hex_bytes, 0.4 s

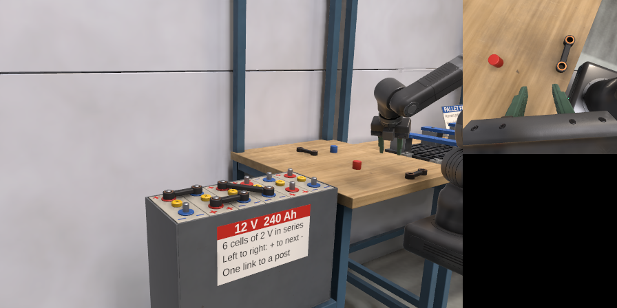R 526 279 1229, 26 86 44, 86 0 -51, 42. Base. Camera 1236, 0 23 97, 100 0 0

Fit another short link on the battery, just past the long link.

A74A6FA5564C7D0B009D5800800800
